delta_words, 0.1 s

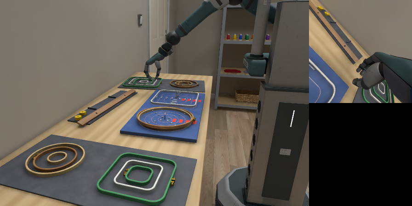R -8 305 1276, 3 100 0, -99 3 15, 21, tips 15 29 125, 21 65 125, 4 65 125. Base. Camera 400, 0 34 94, 100 0 0

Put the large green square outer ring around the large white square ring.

R right 0 open 1t500500500i500500500m500500500 B558500497
